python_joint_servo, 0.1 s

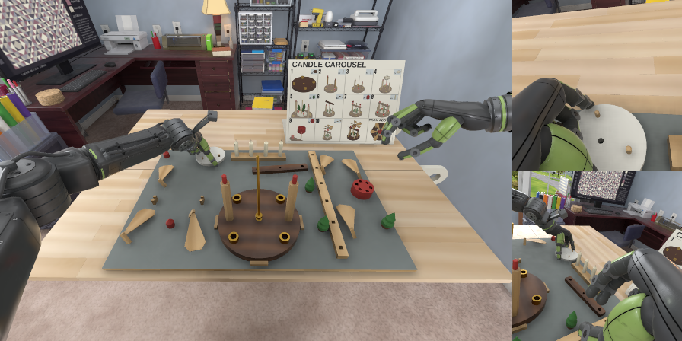R joints 68 74 -48 93 -50 65 159, 472 -285 238, -3 55 -84, 72 59 37, 27, tips 15 26 124, 24 68 125, 7 68 126, -10 40 66, -22 39 59. L joints 85 28 -97 63 57 -45 87, 716 160 29, 20 -37 -91, -89 -45 -1, 65, tips 15 8 124, 15 -100 125, 7 -44 66, -9 -40 59, -21 -40 53. Torso joints 423. Base. Head 0 42. Camera 107 -1 499, 74 0 -67, 0 -100 0
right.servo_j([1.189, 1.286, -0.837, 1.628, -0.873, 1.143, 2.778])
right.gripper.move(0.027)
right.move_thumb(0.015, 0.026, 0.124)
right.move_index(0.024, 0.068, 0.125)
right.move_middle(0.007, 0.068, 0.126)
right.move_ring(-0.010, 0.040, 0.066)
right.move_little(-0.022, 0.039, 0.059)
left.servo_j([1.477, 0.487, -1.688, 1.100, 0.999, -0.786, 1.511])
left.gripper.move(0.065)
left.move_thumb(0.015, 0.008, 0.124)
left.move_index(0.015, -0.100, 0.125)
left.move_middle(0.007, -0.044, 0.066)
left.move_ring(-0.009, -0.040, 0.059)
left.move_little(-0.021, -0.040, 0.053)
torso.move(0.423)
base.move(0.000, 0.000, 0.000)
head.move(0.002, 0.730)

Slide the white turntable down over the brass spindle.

right.servo_j([1.184, 1.290, -0.836, 1.634, -0.870, 1.139, 2.776])
right.gripper.move(0.026)
right.move_index(0.024, 0.067, 0.125)
right.move_ring(-0.010, 0.040, 0.065)
right.move_little(-0.021, 0.039, 0.059)
left.servo_j([1.519, 0.532, -1.682, 1.164, 1.043, -0.798, 1.456])
left.gripper.move(0.050)
left.move_thumb(0.016, -0.015, 0.127)
left.move_index(0.015, -0.079, 0.128)
left.move_middle(0.007, -0.044, 0.063)
left.move_ring(-0.010, -0.041, 0.057)
left.move_little(-0.021, -0.041, 0.052)
torso.move(0.424)
